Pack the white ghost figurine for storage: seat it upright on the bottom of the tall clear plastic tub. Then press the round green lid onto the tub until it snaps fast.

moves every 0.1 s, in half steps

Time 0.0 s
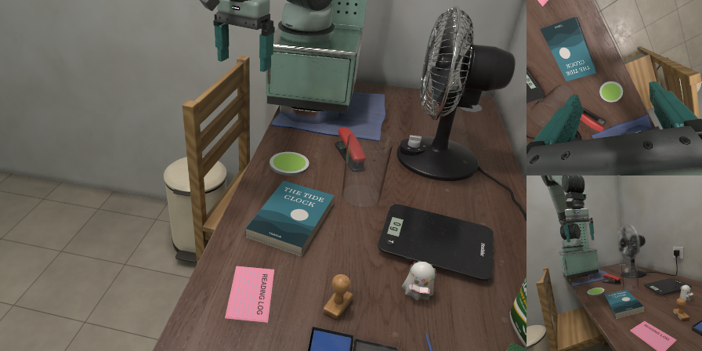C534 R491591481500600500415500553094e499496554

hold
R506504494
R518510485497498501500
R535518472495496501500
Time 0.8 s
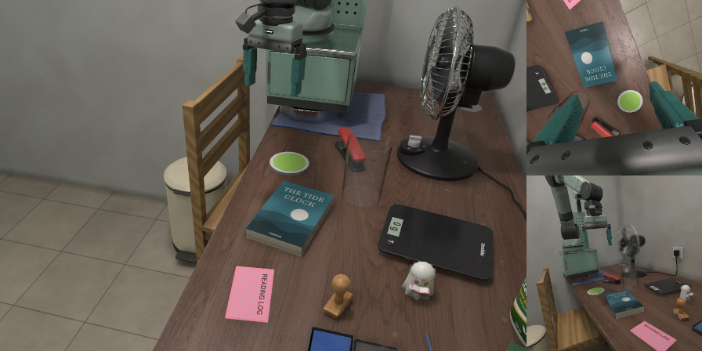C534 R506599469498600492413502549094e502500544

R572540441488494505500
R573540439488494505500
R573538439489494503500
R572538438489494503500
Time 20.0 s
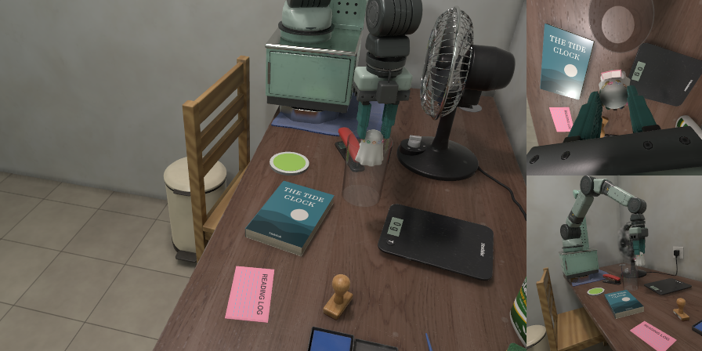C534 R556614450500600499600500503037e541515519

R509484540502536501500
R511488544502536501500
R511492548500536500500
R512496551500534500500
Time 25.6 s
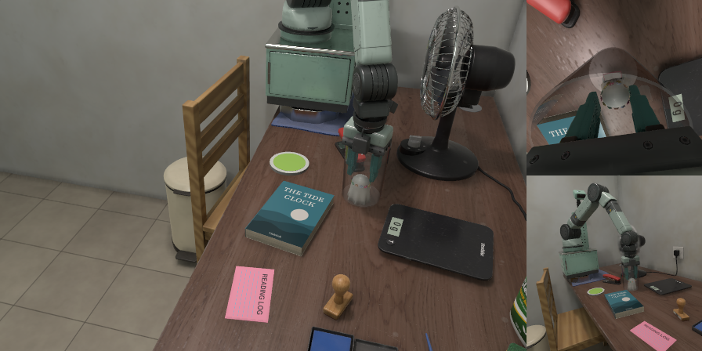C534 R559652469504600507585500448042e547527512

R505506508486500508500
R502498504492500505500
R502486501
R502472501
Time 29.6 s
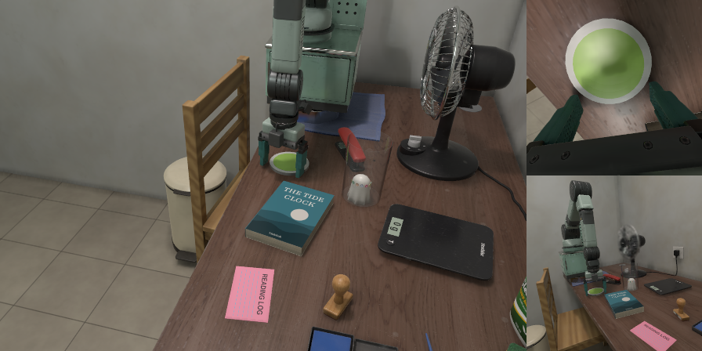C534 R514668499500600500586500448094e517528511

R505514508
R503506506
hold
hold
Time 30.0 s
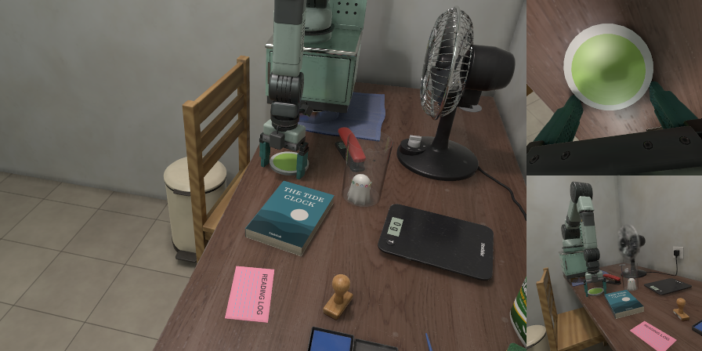C534 R515669500500600500586500448094e517530510

R500500500500500500493
hold
hold
hold
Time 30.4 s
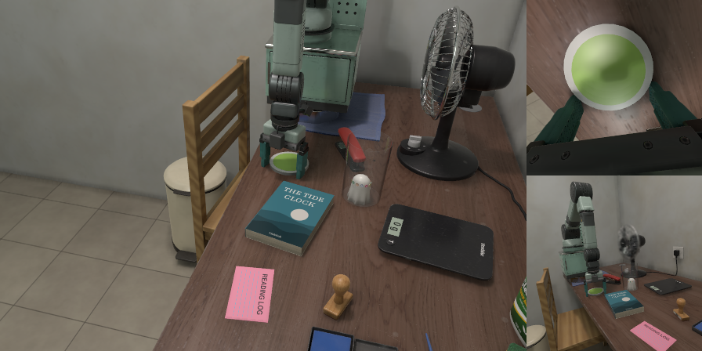C534 R515669500500600500586500448093e517530510

hold
hold
R500484500
R501464498
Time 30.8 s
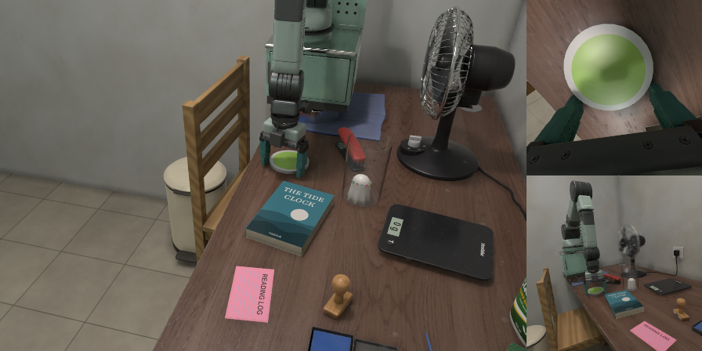C534 R515667500500600500586500448093e517528511

R506446494
R513434489
R523420481
R531410474
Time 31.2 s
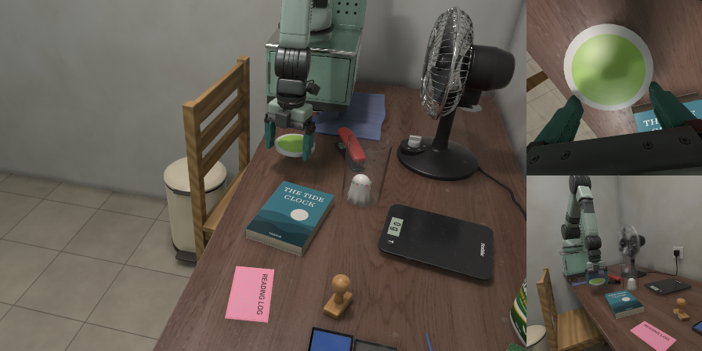C534 R518651496500600500586500448093e522516519

R536404470
R540406468
R546412462
R552422456e529468538
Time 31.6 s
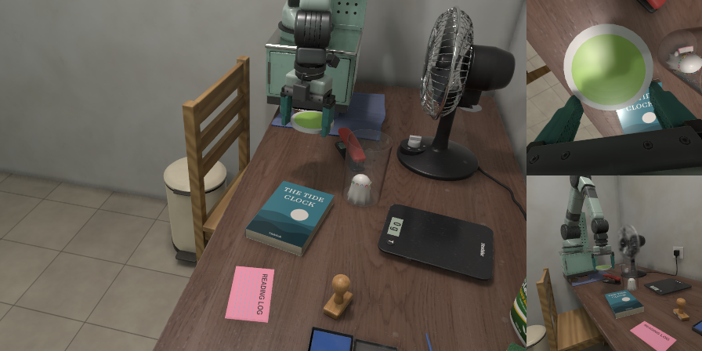C534 R526633490500600500585500448093e531504530

R562436446e529484522
R572454441
R576476438
R572494441
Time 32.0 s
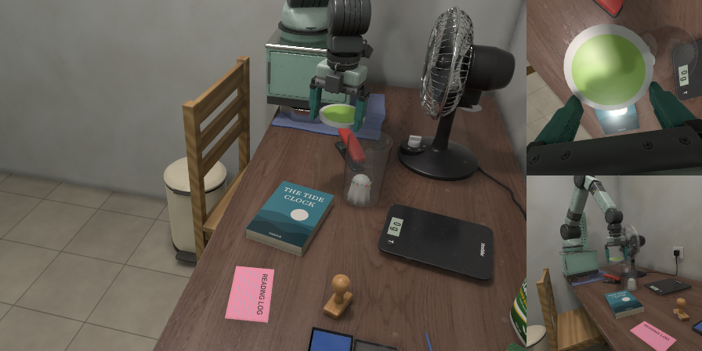C534 R543623476499600500585501448093e539503532

R554504455
R537506469
R519504483
hold
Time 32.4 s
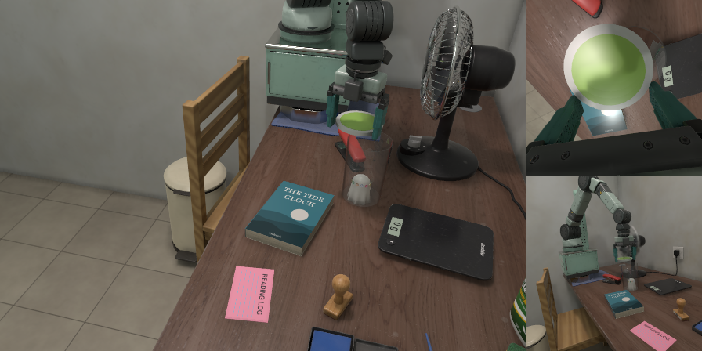C534 R550623470500600500585500448093e544507528

hold
hold
hold
R509504493
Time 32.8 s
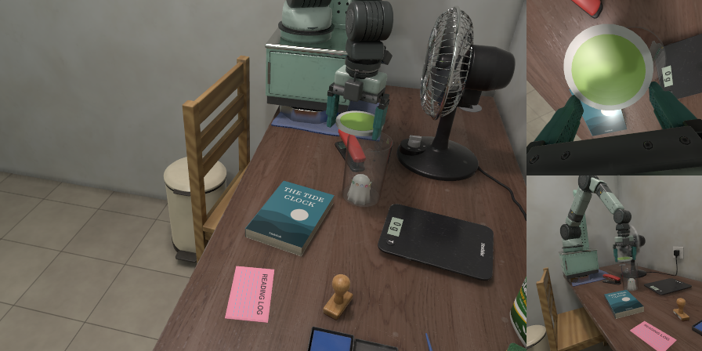C534 R550623470500600500585500448093e544507528

R517508487
R524512479
R525514478498500499500
R519518483
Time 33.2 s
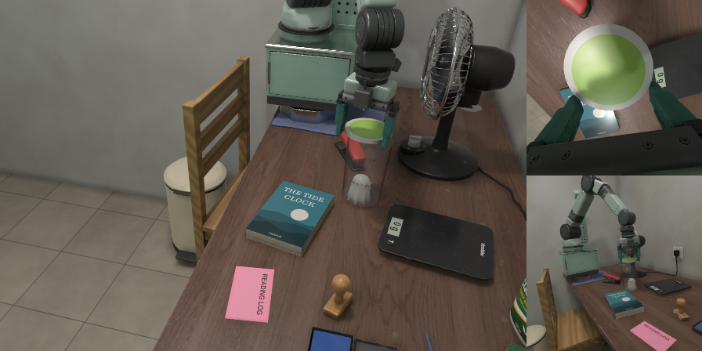C534 R555626466500600500585500448093e546510524

R510516492
R505518496
R503516499500500500510
R500510500
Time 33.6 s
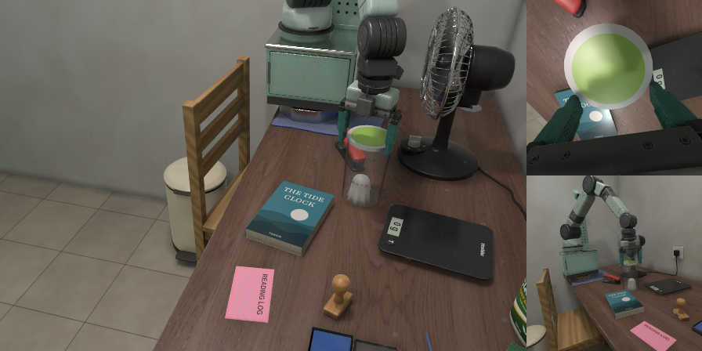C534 R556630465500600500585500448094e547513522

hold
hold
hold
hold
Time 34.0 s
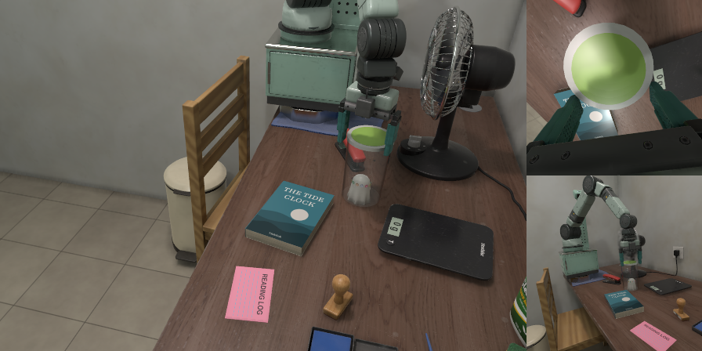C534 R556630465500600500585500448094e547513522

hold
R498490496
R498478496500500500486
R505474508
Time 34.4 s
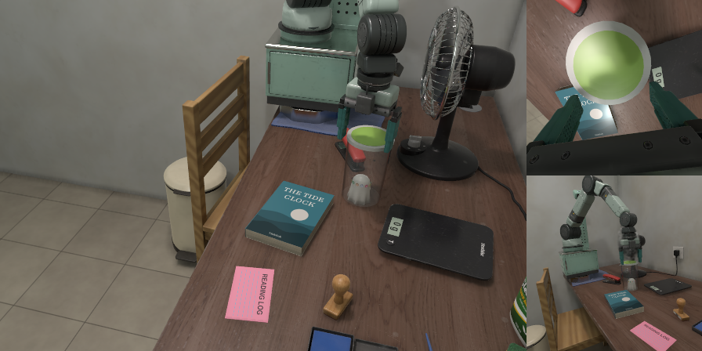C534 R556627465500600500585500448094e547512523

R515478525500500500468
R522490537
R523502539
R517512526
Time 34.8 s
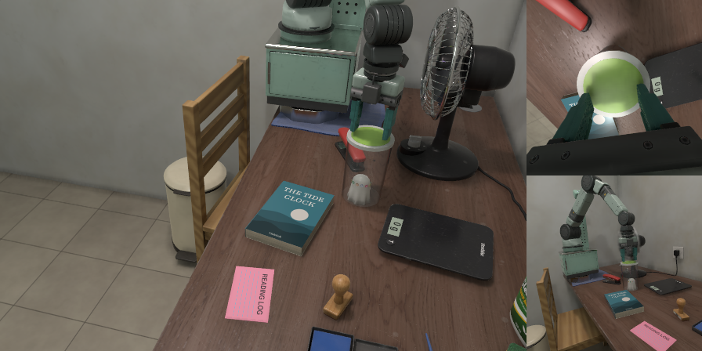C534 R560626473500600500586500448062e549508527

R507518511
R502520501
R500520500
R500522500
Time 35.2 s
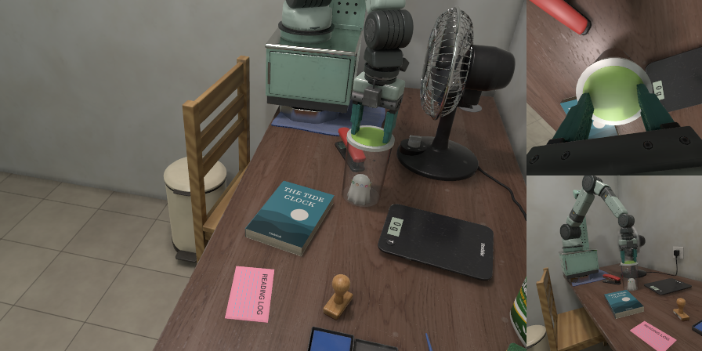C534 R561628473500600500585500448062e550509527

R500530500
hold
R500500500
hold
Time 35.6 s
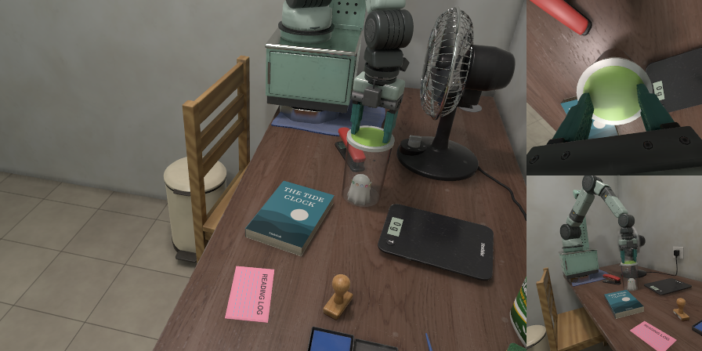C534 R561628473500600500585500448062e550509527

hold
hold
hold
R498488499500500500517
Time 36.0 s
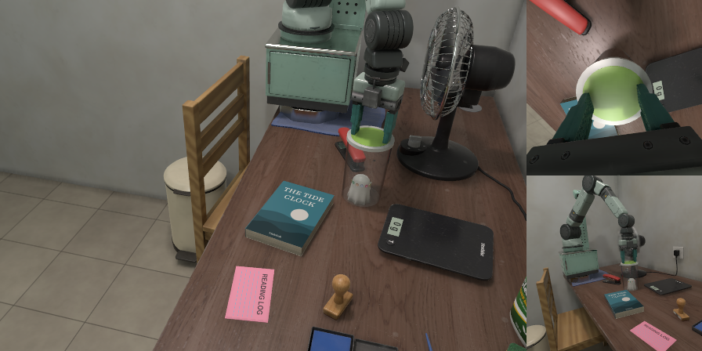C534 R561628473500600500585500448062e550509527

R497476494500500500526
R486480476
R477492461500500500521
R475504460
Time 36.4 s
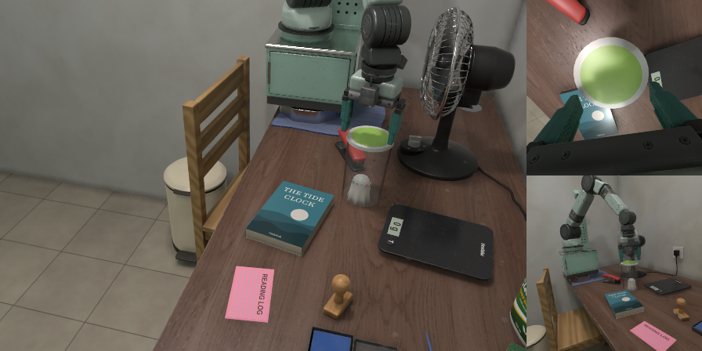C534 R557625467500600500585500448094e548509526

R480512467500498500500
R488520481
R499526497
R504522505
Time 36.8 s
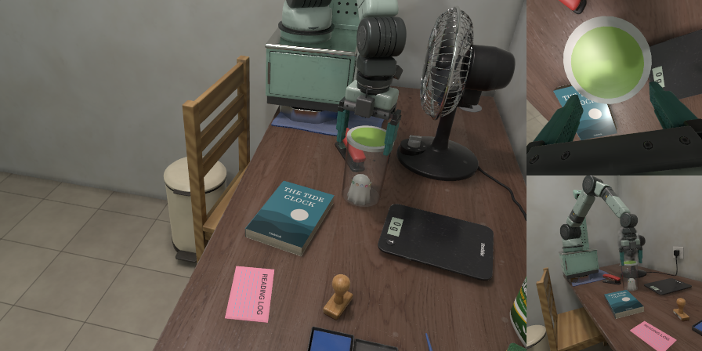C534 R555629464500600500586500449094e547513522

R506514510
R505504508
hold
hold
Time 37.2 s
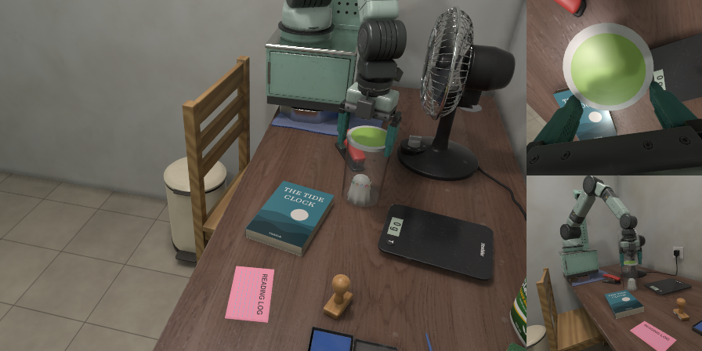C534 R556631465500600500586500449094e547514522

R500500500500500500493
hold
hold
hold
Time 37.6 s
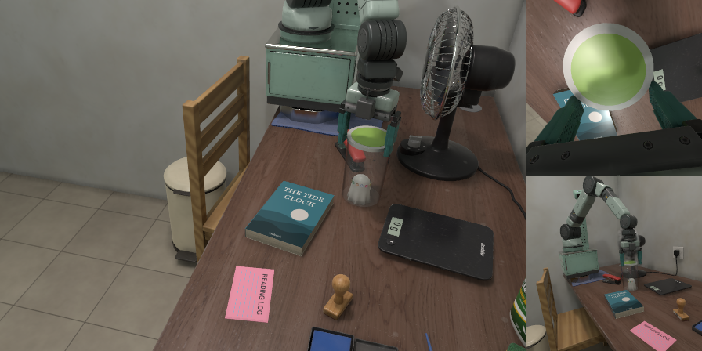C534 R556631465500600500586500449092e547514522

hold
R500498500500500500493
R500496500500500500504
R500494500
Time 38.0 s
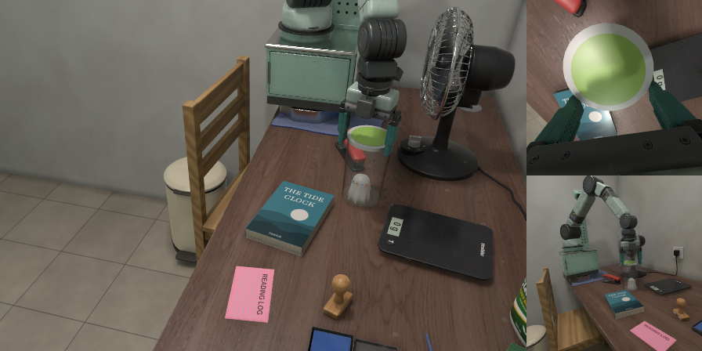C534 R556630465500600500586500449092e547513522

R500494500
hold
R500498500
hold
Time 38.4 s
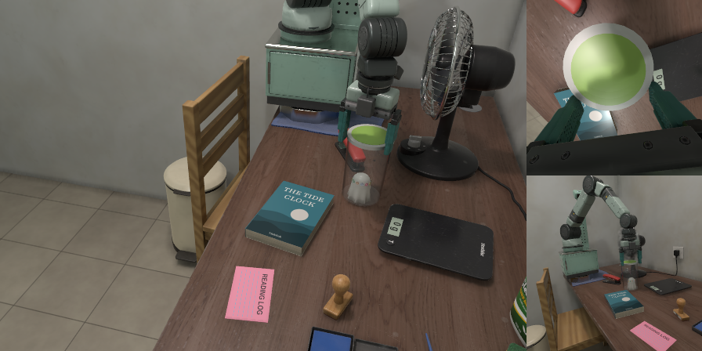C534 R556630465500600500586500449092e547513522

hold
hold
hold
R500502500
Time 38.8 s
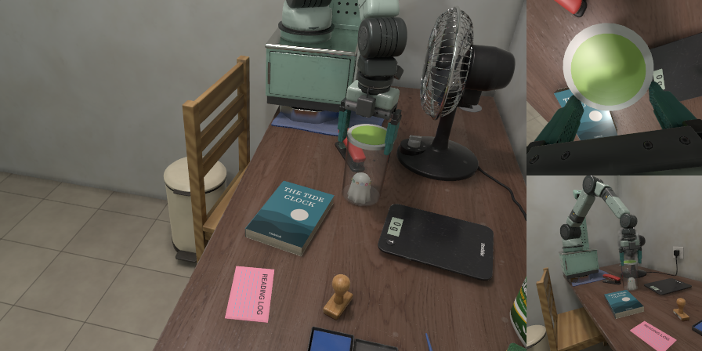C534 R556630465500600500586500449092e547513522

R500506500
R500506500
R500504500500500500510
hold
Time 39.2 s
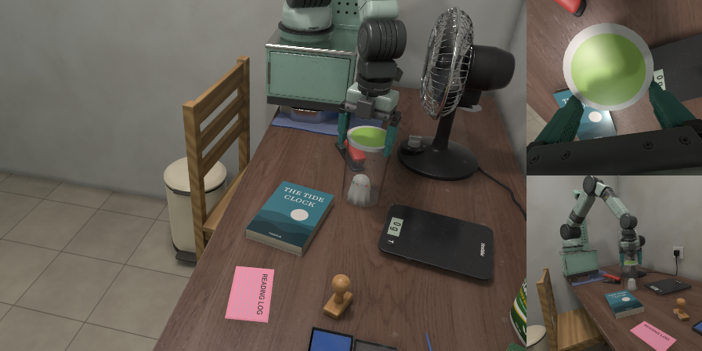C534 R556631465500600500586500449094e547513522

R500500500
R496494495
R493486489
R493470489
